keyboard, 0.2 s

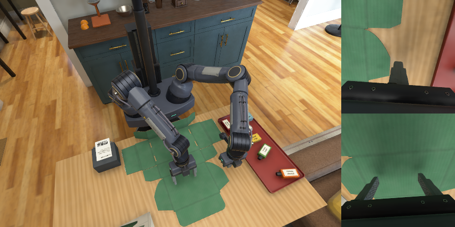R 13 862 290, 9 97 -24, 93 0 36, 90. L 227 853 343, 0 100 0, 94 0 35, 0. Base. Camera 901, -5 78 62, 100 6 0

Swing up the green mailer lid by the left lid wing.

R> a1 f18 s1 L> a1 f10 s2
